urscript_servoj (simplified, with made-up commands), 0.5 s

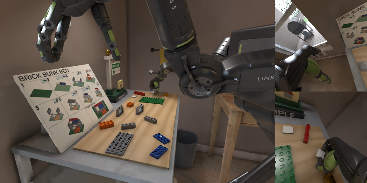R joints 121 116 -129 105 40 -67 72, 283 -652 29, 2 1 -100, 37 -93 0, 15, tips 17 25 107, 17 67 108, 6 44 67, -10 41 60, -21 40 54. L joints 75 -24 17 84 -32 -115 -14, 581 135 337, 0 0 -100, -100 0 0, 96, tips 15 12 123, 21 -106 124, 4 -106 125, -13 -107 122, -28 -104 102. Torso joints 343. Base. Camera 510 443 348, -9 -96 -27, -100 9 0
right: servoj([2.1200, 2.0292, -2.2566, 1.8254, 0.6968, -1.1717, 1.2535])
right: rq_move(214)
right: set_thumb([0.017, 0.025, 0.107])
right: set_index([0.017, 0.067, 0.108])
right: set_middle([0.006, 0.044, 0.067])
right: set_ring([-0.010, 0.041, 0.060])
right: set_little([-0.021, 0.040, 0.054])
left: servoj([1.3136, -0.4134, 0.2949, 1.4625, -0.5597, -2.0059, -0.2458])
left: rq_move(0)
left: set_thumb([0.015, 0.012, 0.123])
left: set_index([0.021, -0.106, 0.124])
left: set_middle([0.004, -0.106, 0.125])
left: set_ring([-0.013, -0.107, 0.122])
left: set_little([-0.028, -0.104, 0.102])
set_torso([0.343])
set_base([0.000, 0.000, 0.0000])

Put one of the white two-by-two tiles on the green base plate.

right: servoj([1.8644, 1.5610, -2.2307, 2.0524, 0.9447, -1.7007, 2.3950])
right: rq_move(253)
right: set_thumb([0.018, 0.037, 0.102])
right: set_index([0.020, 0.055, 0.102])
right: set_middle([0.006, 0.045, 0.064])
right: set_ring([-0.010, 0.042, 0.057])
right: set_little([-0.021, 0.041, 0.052])
left: servoj([1.3150, -0.4142, 0.2945, 1.4615, -0.5602, -2.0064, -0.2449])
